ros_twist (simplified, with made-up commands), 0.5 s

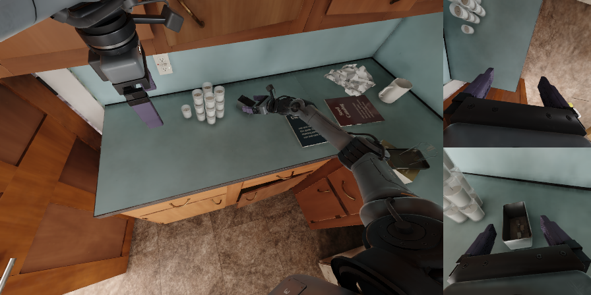R 670 -522 57, 84 24 -48, 27 -96 0, 94. L 504 -51 473, 2 -4 -100, -96 27 -3, 94. Base. Camera 215 -36 730, 41 -27 -87, -55 -84 0

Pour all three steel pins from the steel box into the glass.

right_twist: {linear: {x: 0.053, y: 0.018, z: -0.051}, angular: {x: 0.00, y: 0.00, z: 0.00}}
right_gripper: {position: 0.094}
left_twist: {linear: {x: 0.000, y: 0.000, z: 0.000}, angular: {x: 0.00, y: 0.00, z: 0.00}}
left_gripper: {position: 0.094}
cmd_vel: {linear: {x: 0.000, y: 0.000}, angular: {z: 0.000}}
